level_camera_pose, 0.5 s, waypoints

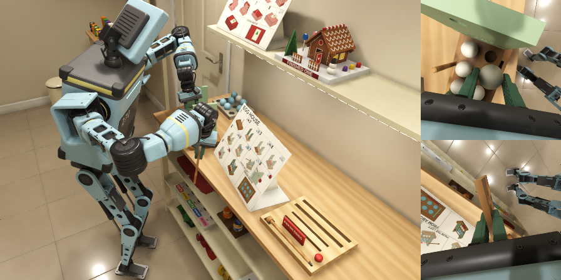R -35 783 992, -12 98 12, -99 -13 7, 9. L -77 831 1403, 17 97 -15, -93 11 -35, 42. Base. Camera 999, 1 58 81, 100 -1 0
R491696498488598512401487507009 L481708601517597485407511465042 B500500500

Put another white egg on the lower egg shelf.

R491696498488598513401487507000 L466716591506597475403500477039
